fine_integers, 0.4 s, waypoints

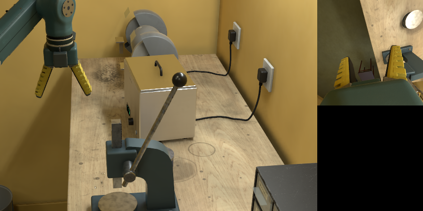R 247 -270 251, 0 0 -100, 0 -100 0, 92. Base. Camera -987 -337 838, 88 -13 -45, -14 -99 1
24676,-26985,25099,-31415,1,-22,9190,0,0,0

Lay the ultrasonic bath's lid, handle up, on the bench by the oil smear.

24693,-27011,25130,-31416,1,0,9192,11829,-66,-3
